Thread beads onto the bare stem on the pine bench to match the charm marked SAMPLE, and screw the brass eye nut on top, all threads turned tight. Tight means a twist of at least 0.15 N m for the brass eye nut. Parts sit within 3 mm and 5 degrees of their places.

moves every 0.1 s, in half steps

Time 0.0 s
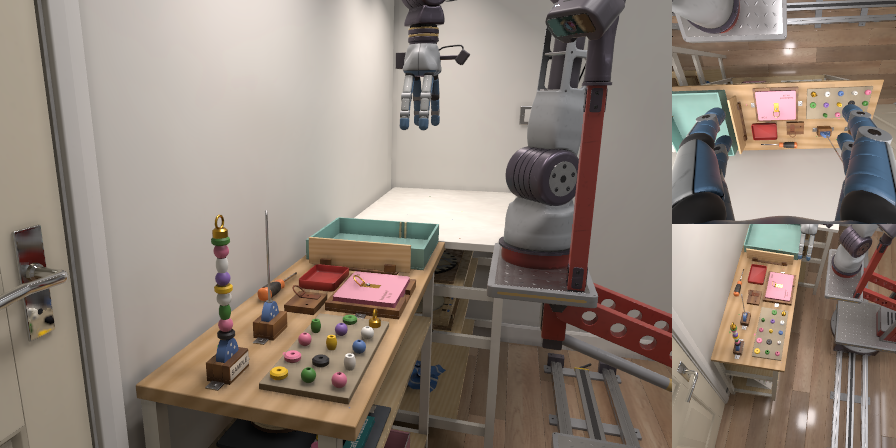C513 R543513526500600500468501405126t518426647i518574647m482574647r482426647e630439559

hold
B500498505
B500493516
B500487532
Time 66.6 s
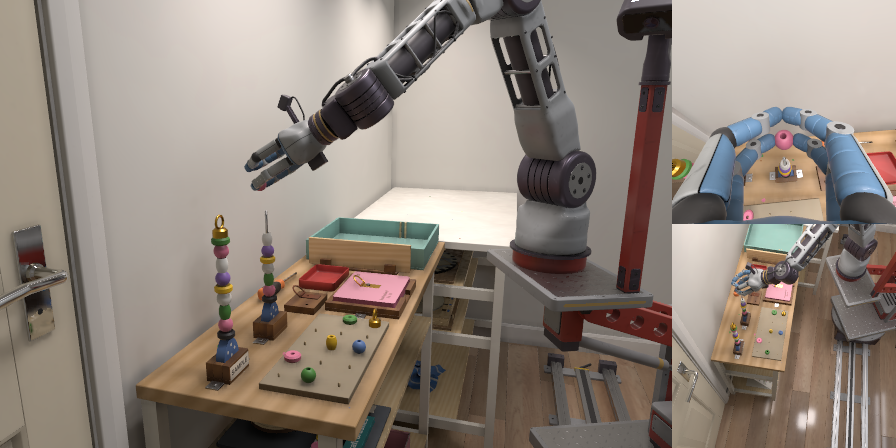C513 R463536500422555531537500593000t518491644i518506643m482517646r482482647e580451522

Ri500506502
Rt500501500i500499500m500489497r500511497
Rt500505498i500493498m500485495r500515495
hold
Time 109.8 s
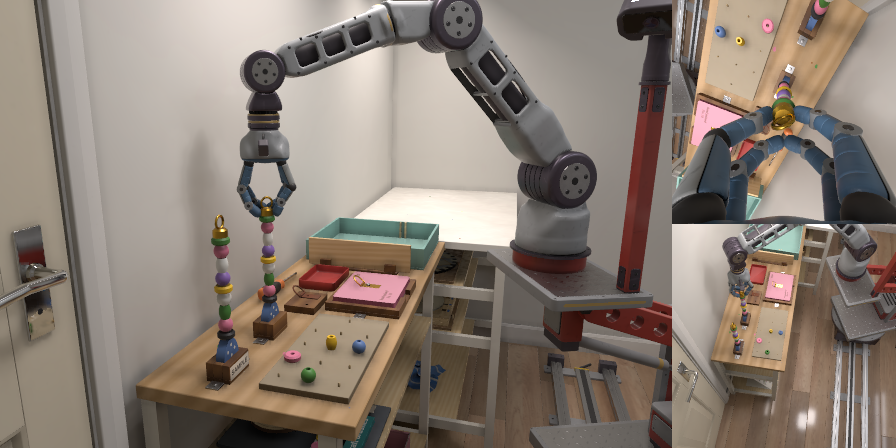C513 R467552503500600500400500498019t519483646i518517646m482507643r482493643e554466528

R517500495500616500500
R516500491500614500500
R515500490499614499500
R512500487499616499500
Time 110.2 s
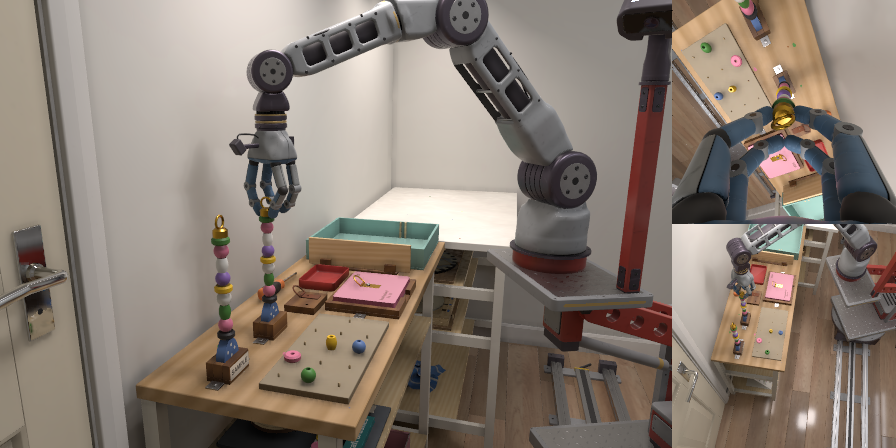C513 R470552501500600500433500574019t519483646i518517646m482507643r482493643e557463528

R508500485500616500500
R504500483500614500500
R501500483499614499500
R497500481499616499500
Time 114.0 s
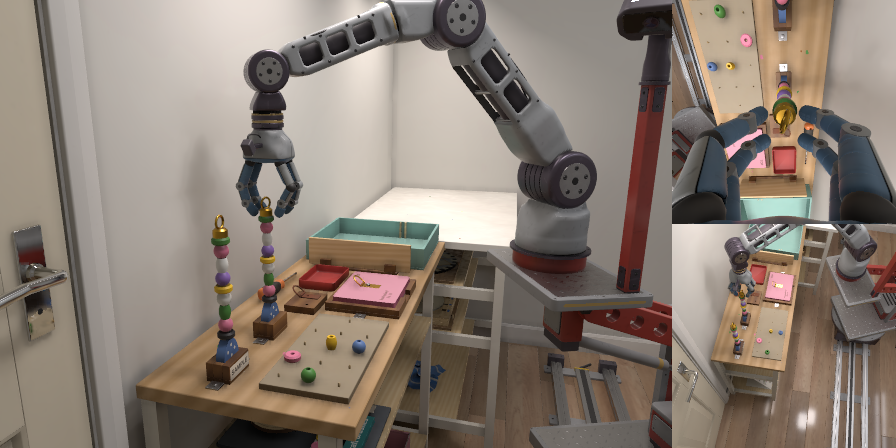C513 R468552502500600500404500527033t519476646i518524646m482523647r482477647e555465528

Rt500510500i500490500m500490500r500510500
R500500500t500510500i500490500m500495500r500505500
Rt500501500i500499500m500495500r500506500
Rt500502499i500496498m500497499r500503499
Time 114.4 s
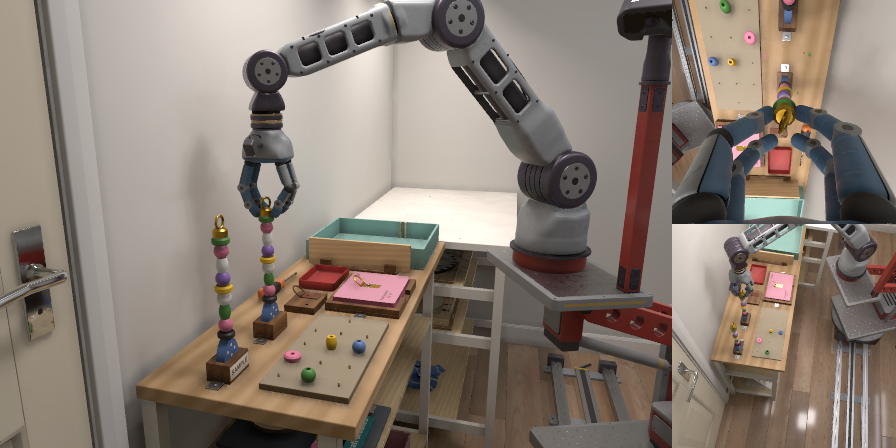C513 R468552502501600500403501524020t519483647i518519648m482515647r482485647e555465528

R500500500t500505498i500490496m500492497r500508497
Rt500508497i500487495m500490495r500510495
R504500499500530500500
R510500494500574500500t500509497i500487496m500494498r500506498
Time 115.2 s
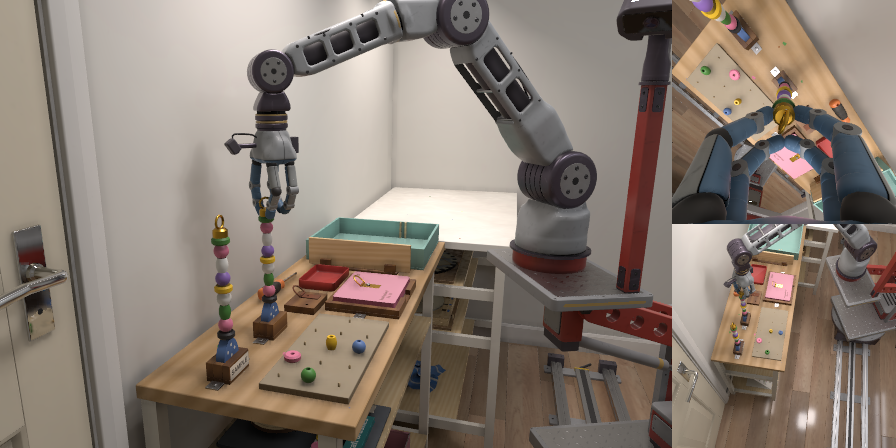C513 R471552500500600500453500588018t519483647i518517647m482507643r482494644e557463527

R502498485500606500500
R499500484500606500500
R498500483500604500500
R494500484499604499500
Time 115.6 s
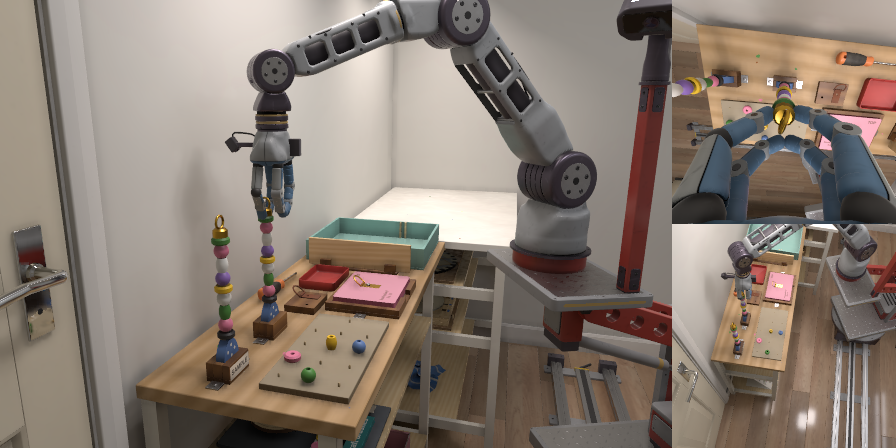C513 R471552497500600500519500598018t519483647i518517647m482507643r482494644e557464525

R491498487499606499500
R488500489500604500500
R491500492500574500500
R496500498500532500500
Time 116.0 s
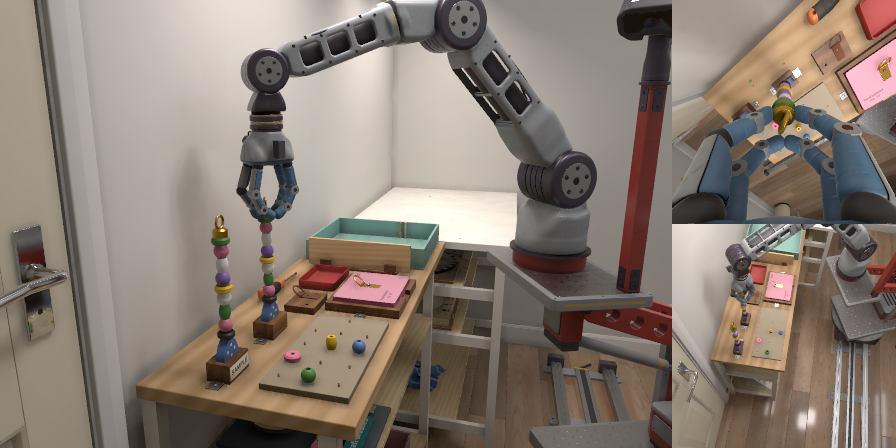C513 R469552494500600500583500555018t518483647i518517647m482507643r482494644e555466524

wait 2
Rt500508497i500488496m500497499
Rt500504499i500495499m500499500r500501500
Rt500499500i500501500m500501500r500499500
hold
Rt500499500r500499500
Rt500499500i500501500m500501500r500499500
Rt500498500i500502500m500502500r500498500
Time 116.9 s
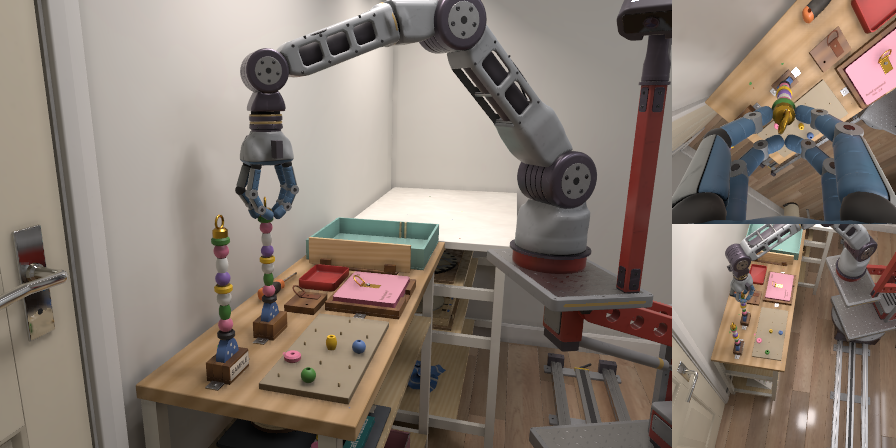C513 R468552494500600500585500553023t518481647i518520647m482508644r482492644e555466524

Rt500495500i500505500m500508501r500493501
Rt500492500i500508500m500514502r500485502
Rt500494499i500506499m500514502r500485502
Rt500498500i500503500m500510502
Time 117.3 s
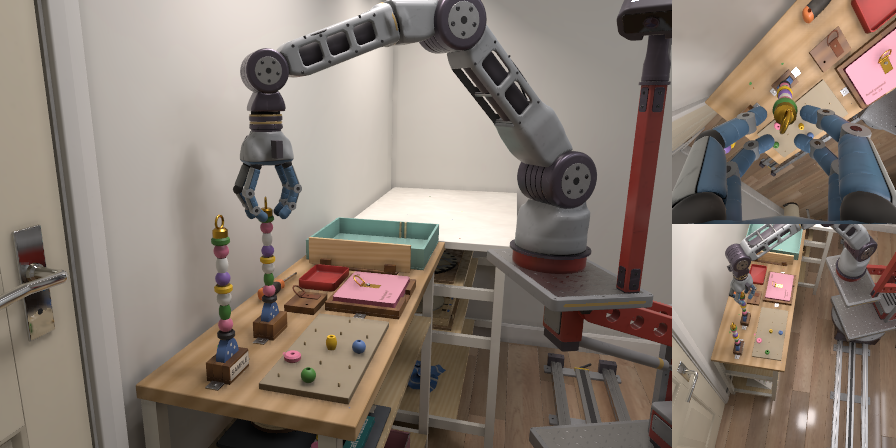C513 R468552494500600500585500553037t518474647i518526647m482521646r482478646e555466524

Rm500506501r500494501
hold
R505498503500468500500i500499500
R509498508500422500500
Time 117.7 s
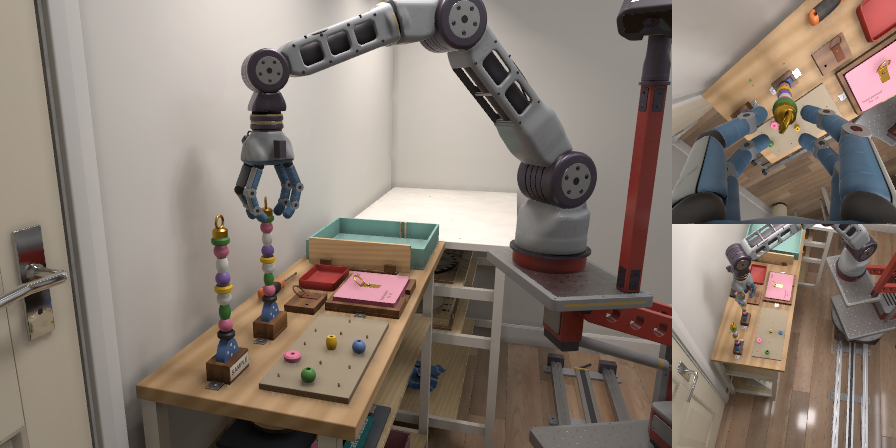C513 R469552494500600500574500567036t518474647i518526647m482525646r482474647e555466524

R511496512500396500500m500501500
R509498513500388500500
R506496516500388503500
R502498517501388501500
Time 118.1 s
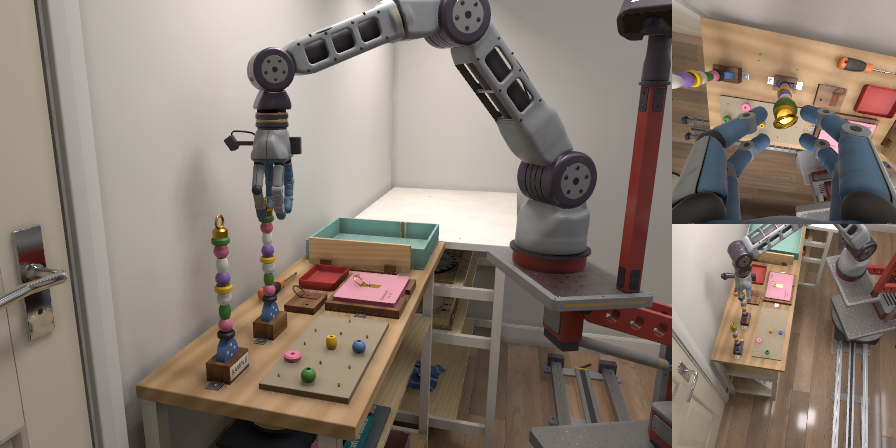C513 R471552498500600500502500600036t518474647i518526647m482526646r482474647e557463526

R500496518500388500500
R496498517500388500500
R493496517500388500500
R489498512500388500500
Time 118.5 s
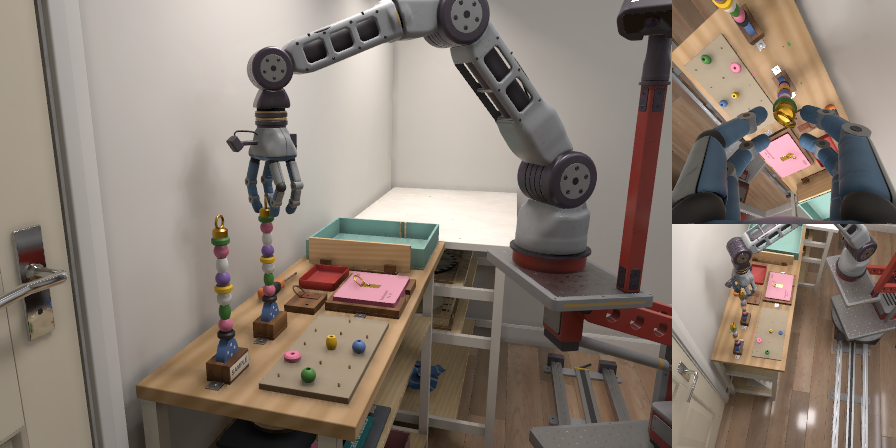C513 R470551501500600500434500576036t518474647i518526647m482526646r482474647e557463527

R485496510500388500500
R485498508500388500500
R483498505501386501500
R483498502501386501500
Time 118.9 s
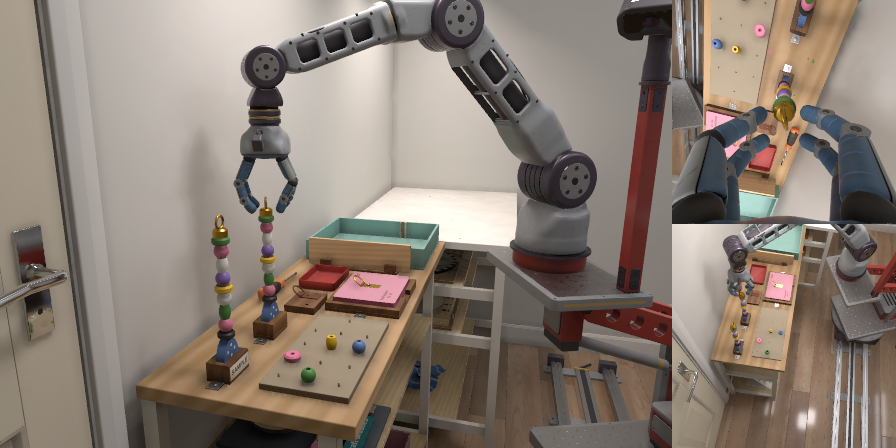C513 R466550502500600500400500491036t518474647i518526647m482526646r482474647e555465528

R485498498500388500500
R483498493500388500500
R485498489500388500500
R488498487500388500500
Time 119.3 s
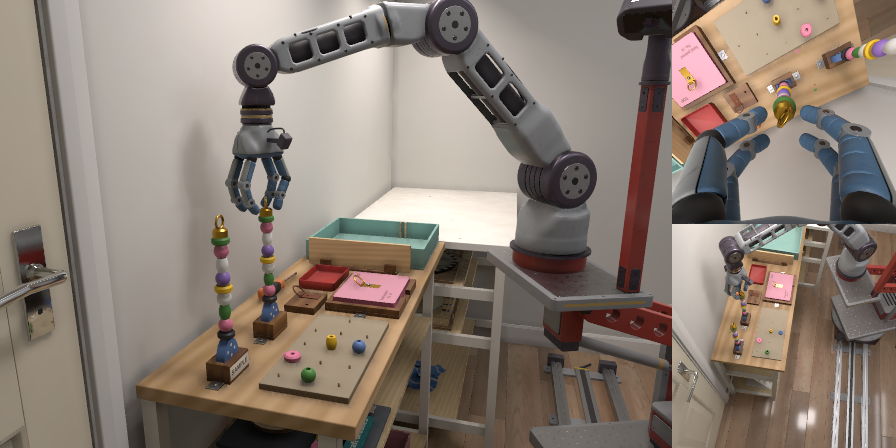C513 R463550501500600500440500420036t518474647i518526647m482526646r482474647e552468527

R491496487500388500500
R494498484501388501500
R498498483501388501500
R501496483500388500500
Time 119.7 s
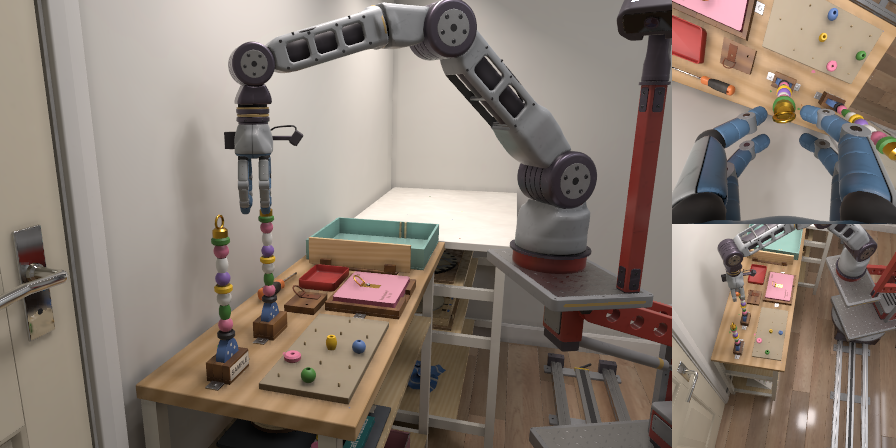C513 R462549497500600500519500402036t518474647i518526647m482526646r482474647e551469525

R504496483500388500500
R508498485500388500500
R509496486500388500500
R512498489500388500500
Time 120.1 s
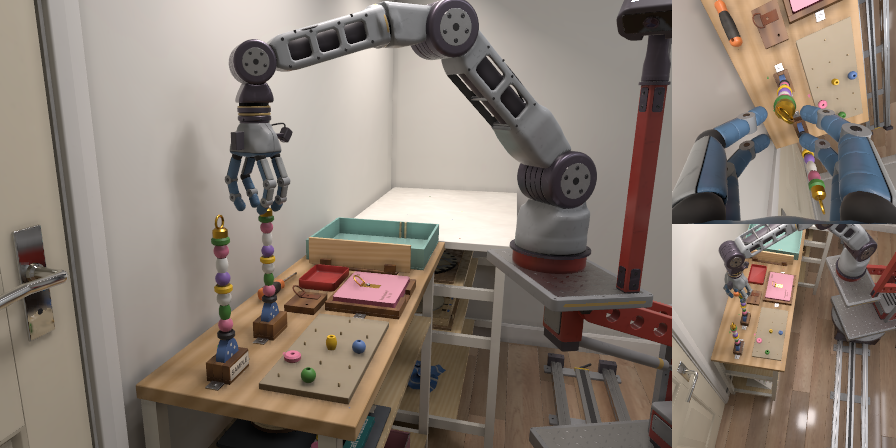C513 R463549495500600500579500439036t518474647i518526647m482526646r482474647e551469524

R516498491500388500500
R517498495500390500500t500502499i500498499r500501500
R511498498500422500500t500505499i500495499m500496500r500504500
R506498500500466500500t500506500i500494500r500505500
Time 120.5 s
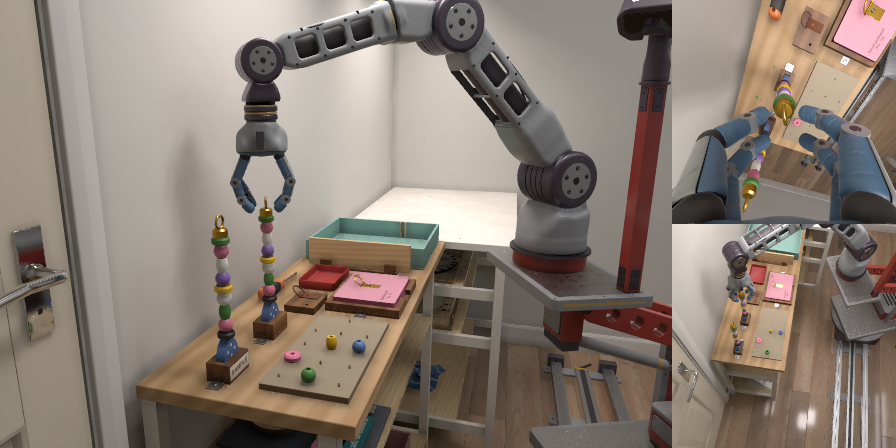C513 R467548493501600500600499509032t518476646i518524646m482525646r482475647e554467524

Rm500496500r500505500
Rt500504500i500495500m500496500r500505500
Rt500505500i500495500m500496500r500505500
Rt500505500i500495500m500496500r500505500
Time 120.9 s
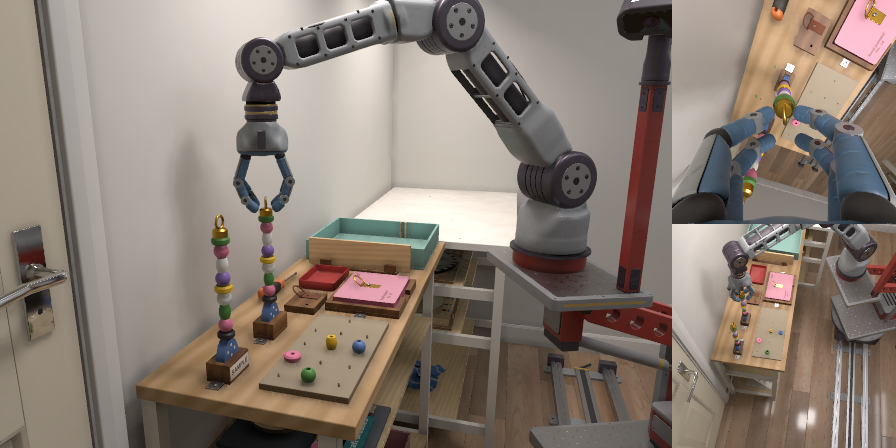C513 R467548493501600500599499512018t518483647i518517647m482520646r482482647e554467524

Rt500505500i500495500m500496500r500505500
Rt500505500i500495500m500496500r500505500
Rt500505500i500495500m500496500r500505500
Rt500505500i500495500m500496500r500505500
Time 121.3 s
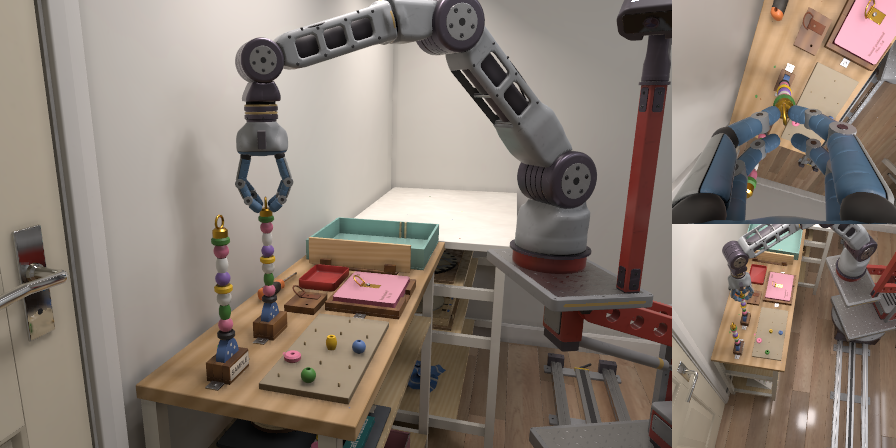C513 R467548494501600500599499512006t518490647i518512647m482515646r482488647e554467524

Rt500505500i500495500m500496500r500505500
Rt500505500i500495500m500496500r500505500
Rt500500499i500499500m500496500r500505500
Rt500499499m500495500r500505500
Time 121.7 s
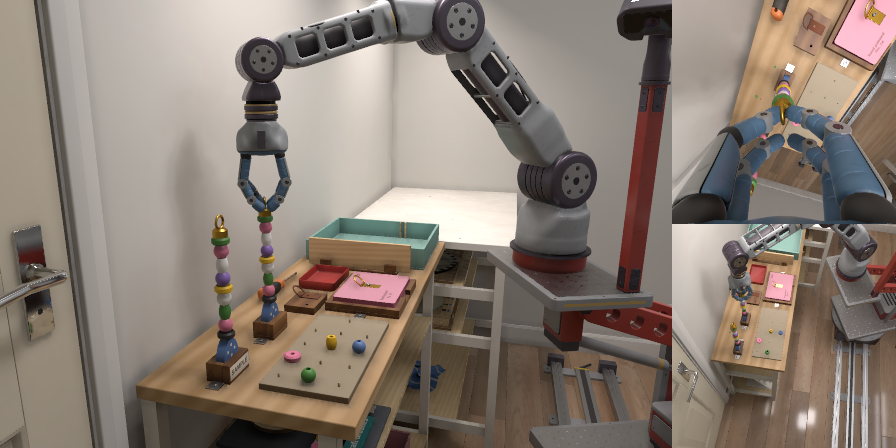C513 R467548494501600500599499512001t518493646i518509647m482511646r482494647e554467524

Rm500495500r500503500
Rm500495500
Ri500497499m500498499r500503499
Rt500505498i500490496m500492496r500510495
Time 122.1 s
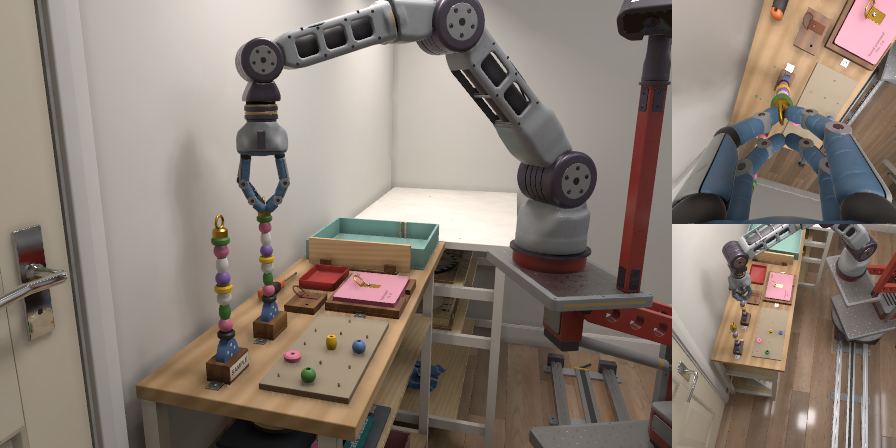C513 R467548494501600500599499512001t518491646i518508647m482508647r482495647e554467524

R497500500500516500500m500492496
R494500500500538500500t500506498i500491496m500491496r500510495
R490500501500560500500t500506498i500492496m500490496r500511495
R487500504500576500500t500506497i500490495m500489494r500512494
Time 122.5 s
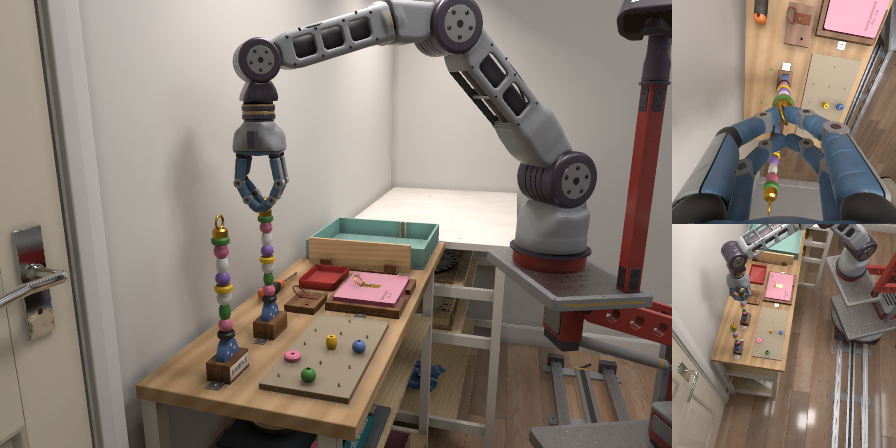C513 R465548494500600500598500479000t518493646i518505646m482508646r482496646e553468524

R487502506500592500500t500507497i500489495m500487494r500514494
R487502509500606500500t500508496i500487494m500486494r500515493
R488500513500616500500t500509496i500486493m500485493r500516492
R491500516500618500500t500510495i500485493m500483492r500517491
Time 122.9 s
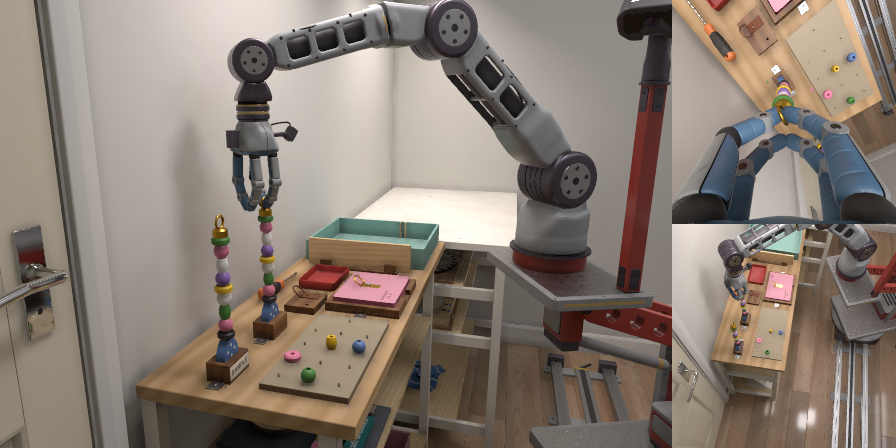C513 R462548496501600500553500415000t518493646i518505646m482508646r482497646e551469524

R493500517500618500500t501511495i500484492m500482491r500518490
R498500518500618500500t501512494i500483491m500481490r500519489
R503502519500618500500t501513494i500482490m500480490r500521488
R505502517500616500500t501513493i500480489m500479488r500522487
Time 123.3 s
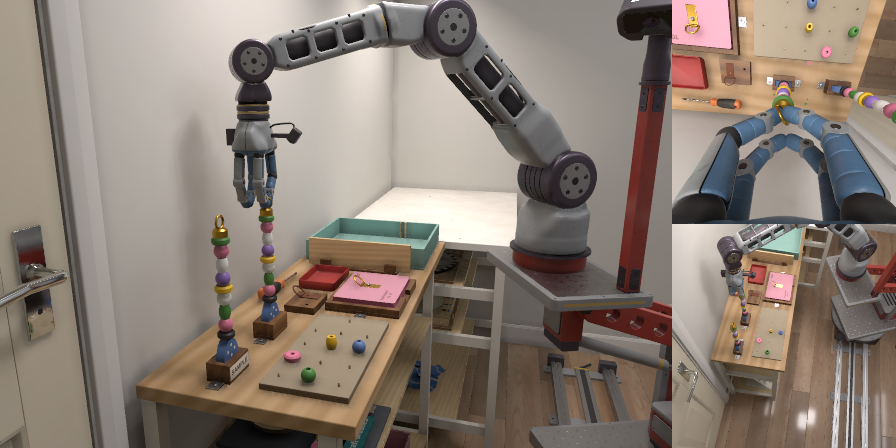C513 R462548499501600500480500402000t518493646i518505646m482507646r482497646e551469526

R508500515500616500500t501514493m500478488r500523487
R512500513500618500500t501515492i500478488m500476487r500524486
R516502509500618500500t501516491i500477486m500476486r500525484
R518502508501618499500t501517491i500476486m500474486r500526484
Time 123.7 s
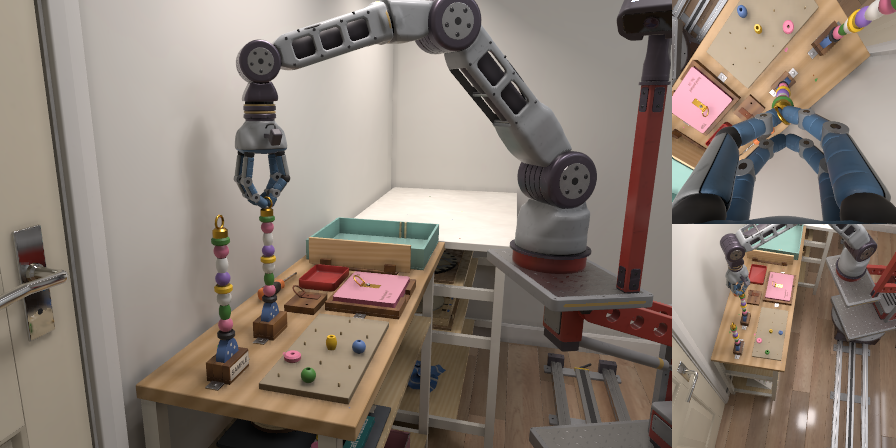C513 R465548502500600499408499462000t516493646i518505646m482507646r482497646e554466528

R518502505501618499500t502518490i500475484m500473484r500527482
R518502500501620499500i500473484r500528482
R517502495501612499500i500475485m500474485r500526484
R515502492501602499500t503513493i500480489m500480489r500521488
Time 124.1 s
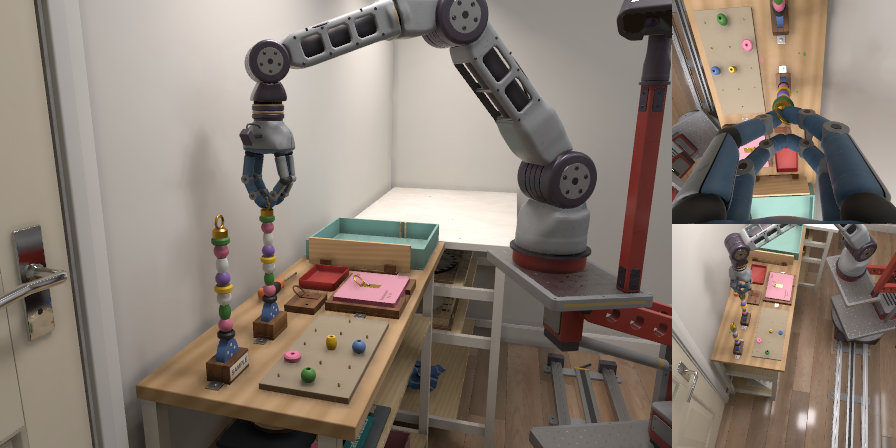C513 R468548502499600499409500542000t514493646i518506646m482507646r482497646e557463528

R513502491502598496500t504509496i500486494m500486494r500515493
R512502489502596496500t505508497i500489495m500487495r500513494
R508502491501576499500t505509496i500489495m500486494r500514493
R505502493501548499500t505511495i500487494m500484492r500516491
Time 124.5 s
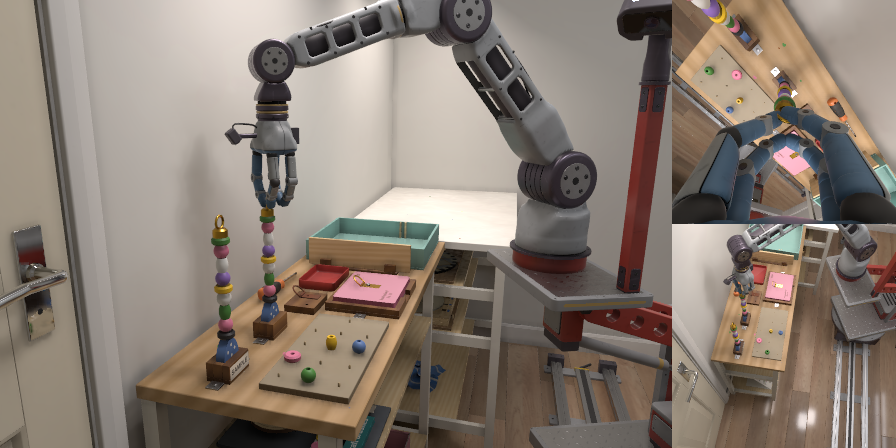C513 R471548500500600500448500585000t513492646i518504645m482508646r482497647e558462527

R502502496499532499500t506512494i500485493m500482491r500517490
R500502497500528500500t506513494i500484492m500481491r500518490
R500502497500528500500i500483491m500480490r500519489
R502502496500528500500t506514493i500482490m500479489r500520488
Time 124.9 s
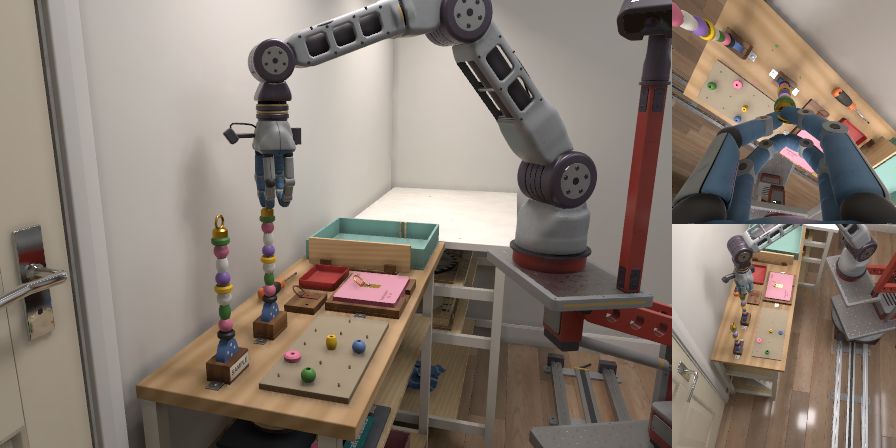C513 R471548499500600500464500593000t512493646i518504645m482507646r482497646e558462527

R502502496499526499500t507515492i500480489m500478488r500522487
R502502496499526499500t507516492i500479489m500477488r500523487
R500502497500528500500t507517492i500478488m500475487r500524486
R502502496501528499500t507518491i500477487m500474486r500525485
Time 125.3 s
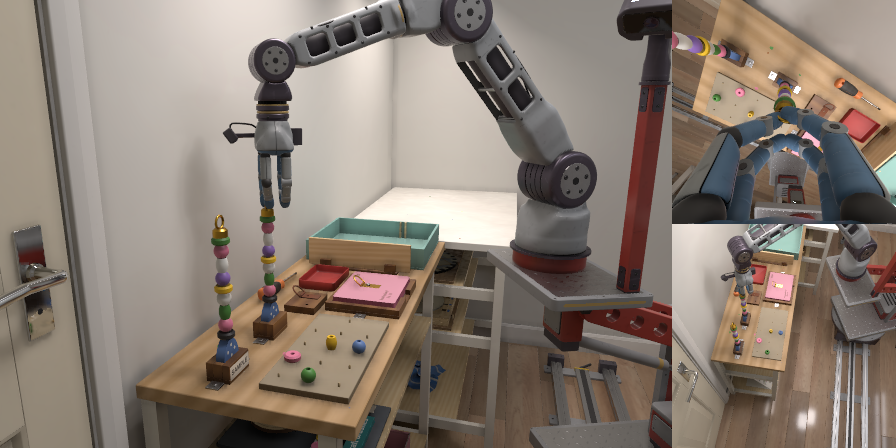C513 R471548498500600500481500598000t511493646i518504645m482507646r482497646e558462527

R500502494501528499500t507519490i500476486m500473485r500526484
R499502496500528500500t507520489i500474484m500472483r500527482
R499502496500528500500i500473484m500471483r500528482
R500500500500500500500t508521488i500472482m500470481r500529480
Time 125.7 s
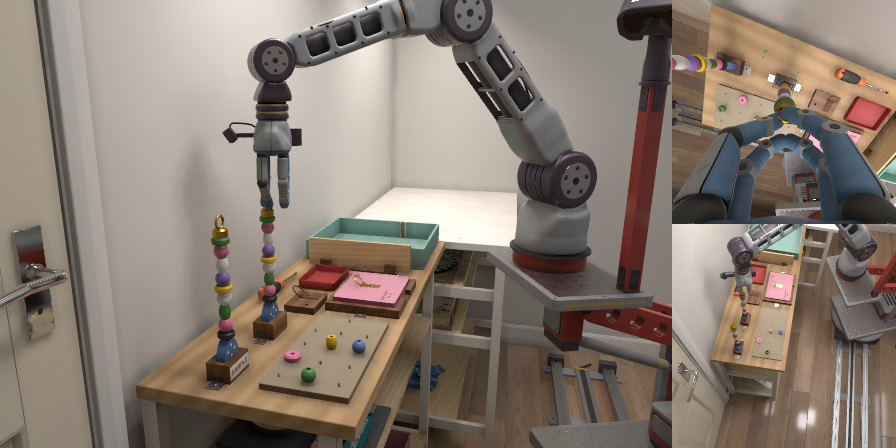C513 R471548498500600500495500600000t511494646i518504645m482507646r482497646e558463526

Ri500471482m500469481r500530480
hold
Ri500474483m500469480r500532479
hold
hold
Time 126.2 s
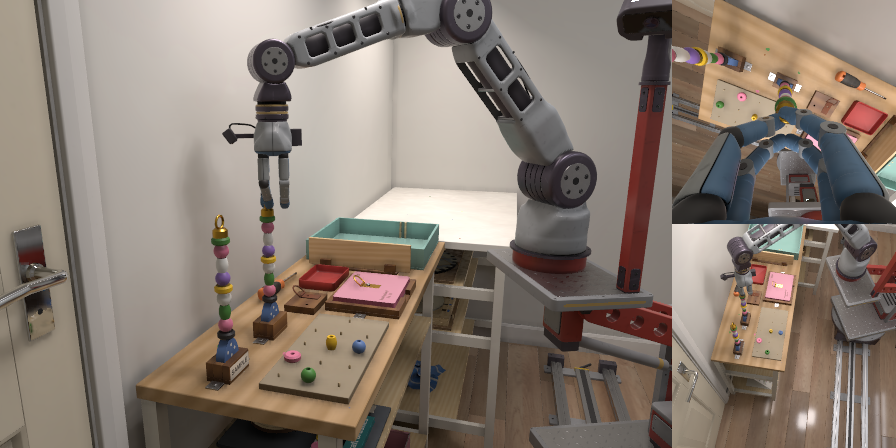C513 R471548498500600500489500599000t511495645i518502644m482507646r482497646e558463526

R499498499500512500500
R500498497500522500500
R499498496501530501500
R499498496500532503500
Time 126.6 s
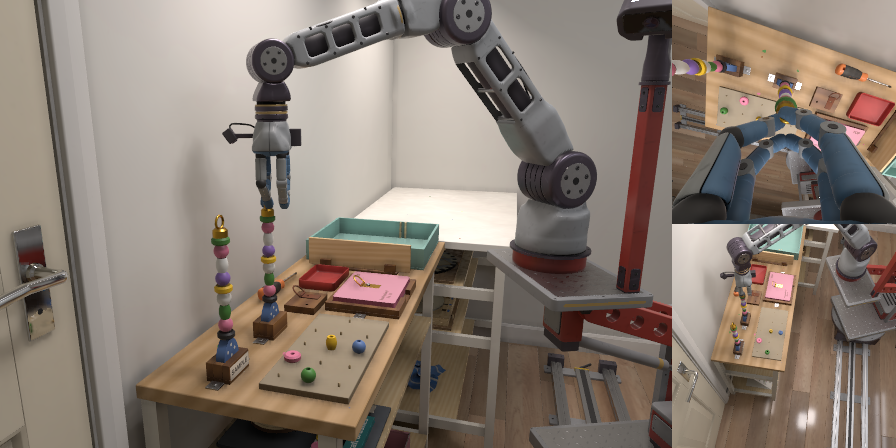C513 R471548497500600500503500600000t510495645i518502644m482507646r482497646e558463526

R499498496500528503500
R500498497501522501500
R500500497501516501500
R499498499500516500500
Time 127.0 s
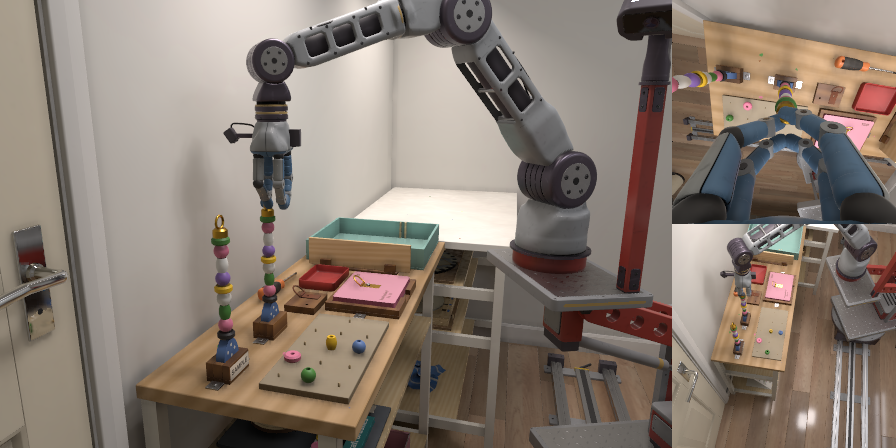C513 R471548497500600500514500599000t510495645i518502644m482507646r482497646e558463526

R500498500500516500500
R500500500501516501500
R500500500501514501500
R499500499500514503500
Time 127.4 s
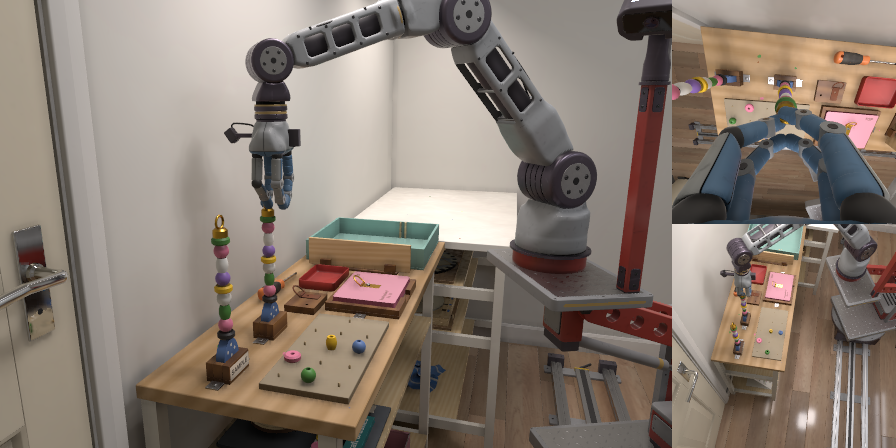C513 R471548497500600500520500598000t509495645i518501644m482507646r482497646e557463526

R499500499500516503500
R500500497501516501500
R500500500500496500500
hold
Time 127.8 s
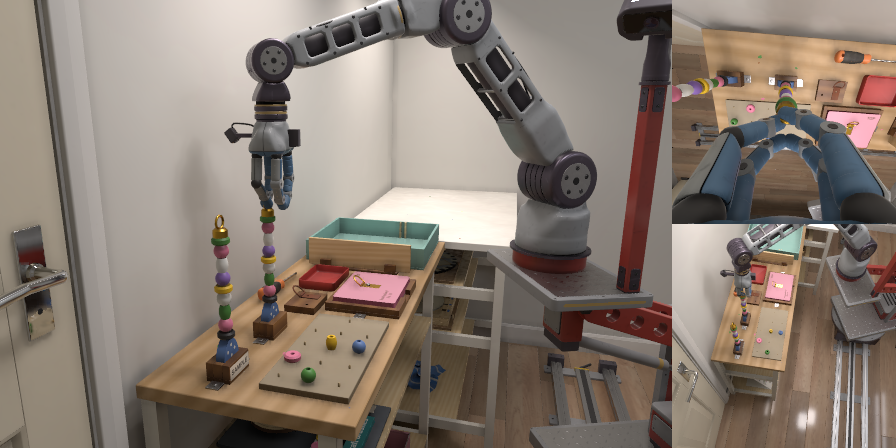C513 R471548496500600500522500598000t509496645i518501644m482507646r482497646e558463526

hold
hold
hold
R501500507501464501500
R502500514501424501500
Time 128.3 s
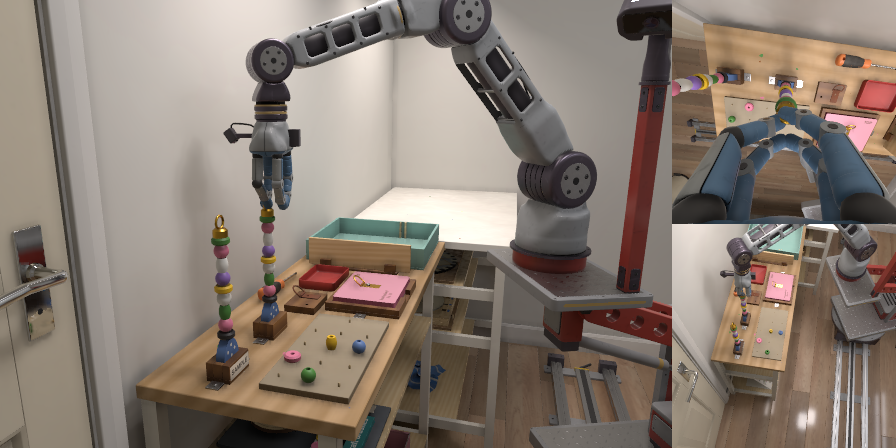C513 R471548497500600500508500600000t511496645i518501644m482507646r482497646e558463526

R501500516501408501500
R498498515501406501500
R494498514500406500500
R492498512500410500500t503518489i500475484m500469481
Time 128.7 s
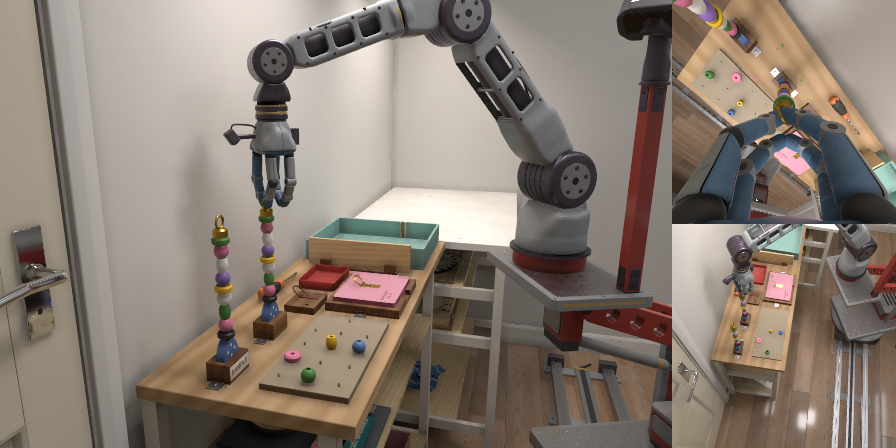C513 R470548500500600500441500581000t516496645i518501644m482507646r482497646e558463527

R495500507500444500500t502509493i500486491m500480488r500520487
R499498501500480500500t502493499i500507500m500502497r500496497
Rt501482500i500523502m500517500r500479500
Rt501482501i500524503m500519501r500478501
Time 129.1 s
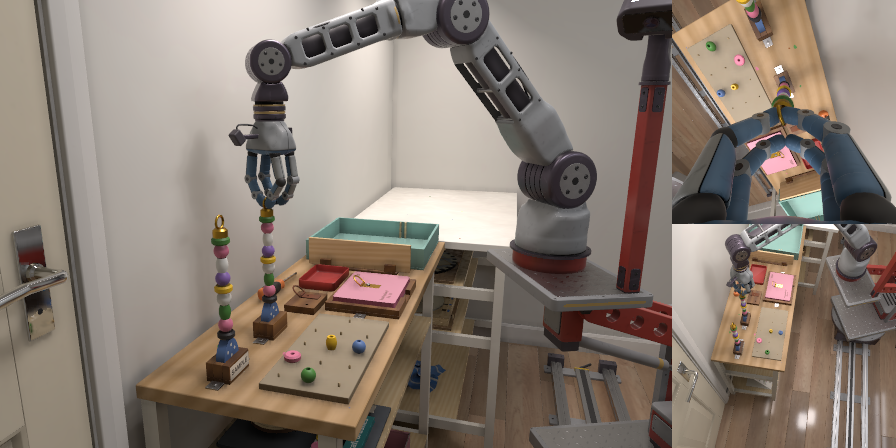C513 R469548501500600500423500564000t518491645i518503643m482508645r482495645e557463528

R500500500t501486502i500520503
Ri500509501
hold
hold
hold
